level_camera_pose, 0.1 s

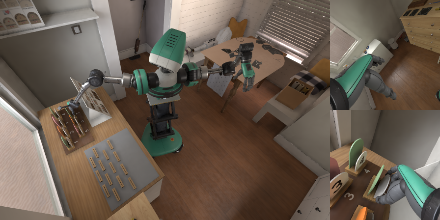R -770 1181 869, -20 98 -5, -59 -8 81, 48, tips 16 4 125, 14 91 126, 6 44 67, -10 41 59, -22 41 53. L 532 676 763, 0 100 0, -30 0 95, 96, tips 15 12 123, 21 -106 124, 4 -106 125, -13 -107 122, -28 -104 102. Base. Camera 1268, 5 79 61, 100 -6 0
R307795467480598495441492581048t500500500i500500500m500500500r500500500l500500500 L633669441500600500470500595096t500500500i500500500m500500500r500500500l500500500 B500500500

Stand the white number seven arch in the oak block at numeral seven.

R307796467485599493441497581034t501506500i500494501r500499501
